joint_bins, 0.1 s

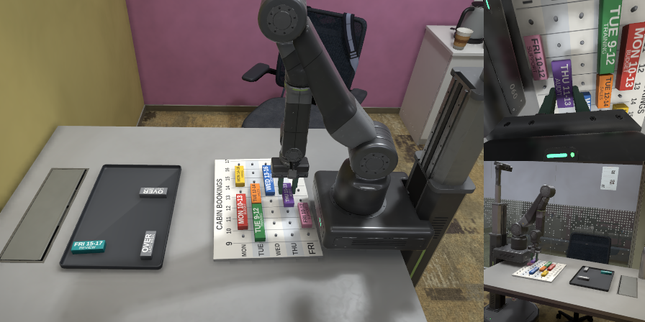R joints 6 44 137 -1 -1 -97, 257 -87 76, 0 0 -100, 100 4 0, 31. Torso joints 483. Base. Camera 400 793 932, 0 -77 -64, -100 -1 1

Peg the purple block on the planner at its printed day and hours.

128 134 127 131 123 125 49 128 128 128 128
